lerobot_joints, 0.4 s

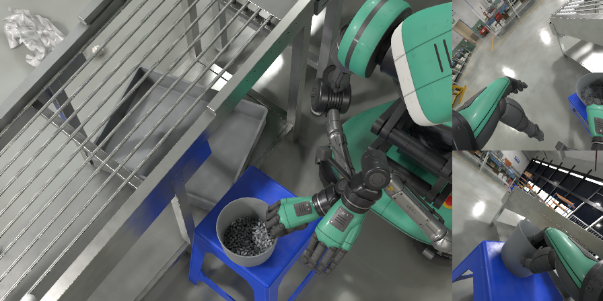R joints 32 12 -39 116 -50 -92 69, 566 -149 407, 33 -27 -91, 71 -56 42, 6, tips 15 36 125, 21 59 125, 4 55 126, -12 54 122, -27 67 110. L joints 101 13 -50 106 37 -115 60, 596 -9 674, 0 0 -100, -100 0 0, 96, tips 15 12 123, 21 -106 124, 4 -106 125, -13 -107 122, -28 -104 102. Torso joints 13. Camera 1033 158 1972, -32 -32 -89, -64 77 -4
{"right_j1.pos": 31.7, "right_j2.pos": 12.3, "right_j3.pos": -39.1, "right_j4.pos": 115.7, "right_j5.pos": -49.5, "right_j6.pos": -91.8, "right_j7.pos": 69.0, "right_grip.pos": 6, "right_thumb_x.pos": 15.1, "right_thumb_y.pos": 35.9, "right_thumb_z.pos": 124.8, "right_index_x.pos": 20.9, "right_index_y.pos": 58.5, "right_index_z.pos": 125.3, "right_middle_x.pos": 4.2, "right_middle_y.pos": 55.4, "right_middle_z.pos": 125.7, "right_ring_x.pos": -12.4, "right_ring_y.pos": 54.5, "right_ring_z.pos": 122.0, "right_little_x.pos": -27.5, "right_little_y.pos": 67.1, "right_little_z.pos": 109.7, "left_j1.pos": 100.8, "left_j2.pos": 12.7, "left_j3.pos": -50.4, "left_j4.pos": 105.9, "left_j5.pos": 37.4, "left_j6.pos": -115.4, "left_j7.pos": 60.2, "left_grip.pos": 100, "left_thumb_x.pos": 15.0, "left_thumb_y.pos": 12.0, "left_thumb_z.pos": 123.1, "left_index_x.pos": 21.1, "left_index_y.pos": -105.7, "left_index_z.pos": 124.2, "left_middle_x.pos": 4.0, "left_middle_y.pos": -106.2, "left_middle_z.pos": 125.3, "left_ring_x.pos": -12.5, "left_ring_y.pos": -106.9, "left_ring_z.pos": 121.5, "left_little_x.pos": -28.1, "left_little_y.pos": -104.4, "left_little_z.pos": 102.2, "t1.pos": 13.4}

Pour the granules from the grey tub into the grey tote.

{"right_j1.pos": 31.7, "right_j2.pos": 12.3, "right_j3.pos": -39.1, "right_j4.pos": 115.7, "right_j5.pos": -49.5, "right_j6.pos": -91.8, "right_j7.pos": 69.0, "right_grip.pos": 0, "right_thumb_x.pos": 16.1, "right_thumb_y.pos": 50.1, "right_thumb_z.pos": 120.2, "right_index_x.pos": 21.0, "right_index_y.pos": 53.1, "right_index_z.pos": 123.2, "right_middle_x.pos": 4.1, "right_middle_y.pos": 50.1, "right_middle_z.pos": 123.9, "right_ring_x.pos": -12.5, "right_ring_y.pos": 49.2, "right_ring_z.pos": 121.2, "right_little_x.pos": -27.6, "right_little_y.pos": 52.5, "right_little_z.pos": 108.7, "left_j1.pos": 100.8, "left_j2.pos": 12.7, "left_j3.pos": -50.4, "left_j4.pos": 105.9, "left_j5.pos": 37.4, "left_j6.pos": -115.4, "left_j7.pos": 60.2, "left_grip.pos": 100, "left_thumb_x.pos": 15.0, "left_thumb_y.pos": 12.0, "left_thumb_z.pos": 123.1, "left_index_x.pos": 21.1, "left_index_y.pos": -105.7, "left_index_z.pos": 124.2, "left_middle_x.pos": 4.0, "left_middle_y.pos": -106.2, "left_middle_z.pos": 125.3, "left_ring_x.pos": -12.5, "left_ring_y.pos": -106.9, "left_ring_z.pos": 121.5, "left_little_x.pos": -28.1, "left_little_y.pos": -104.4, "left_little_z.pos": 102.2, "t1.pos": 13.4}
